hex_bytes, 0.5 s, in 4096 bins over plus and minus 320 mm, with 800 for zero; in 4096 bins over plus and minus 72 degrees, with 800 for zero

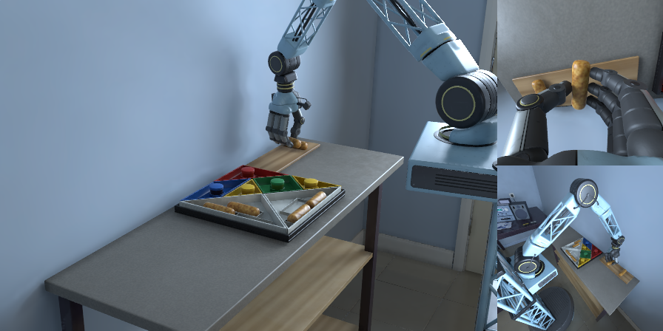R 143 711 2184, 8 99 8, -72 11 -69, 26, tips 0 -26 176, 30 24 178, 0 24 179, -30 23 178. Camera 805, 0 35 94, 100 0 0

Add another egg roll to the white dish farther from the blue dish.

A7FA5079B80184AAABEC5800800800800800800800800800800800800
